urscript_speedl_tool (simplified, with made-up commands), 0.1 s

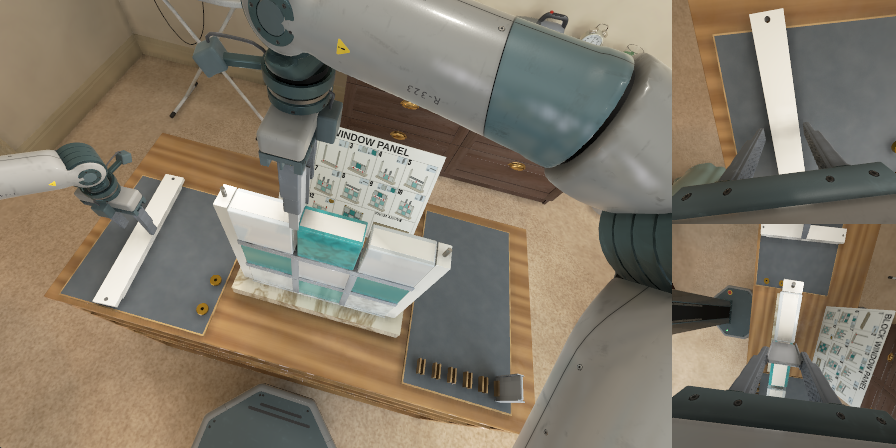R -16 395 276, 0 100 0, 24 0 97, 56. L -459 815 416, 0 100 0, 98 0 -19, 69. Base. Camera 878, 9 87 48, 100 -10 0

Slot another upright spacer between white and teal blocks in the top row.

right: speedl(in_tool([0.001, 0.000, 0.076, 0.00, 0.00, 0.00]), a=5)
right: rq_move(163)
left: speedl(in_tool([0.000, 0.000, 0.000, 0.00, 0.00, 0.00]), a=5)
left: rq_move(118)
set_base([0.000, 0.000, 0.00])
